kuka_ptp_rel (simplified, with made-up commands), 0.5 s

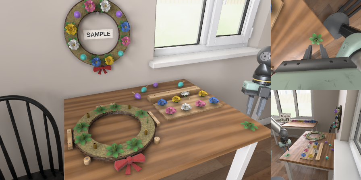R joints 35 4 13 139 12 43 -131, 321 -81 71, -3 18 -98, -98 -18 -1, 27. Torso joints 410. Base. Camera 483 645 454, 42 -79 -45, -88 -47 0

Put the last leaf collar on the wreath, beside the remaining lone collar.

PTP_REL {A1 0.01, A2 0.50, A3 -0.07, A4 0.52, A5 0.06, A6 -1.01, A7 -0.25}
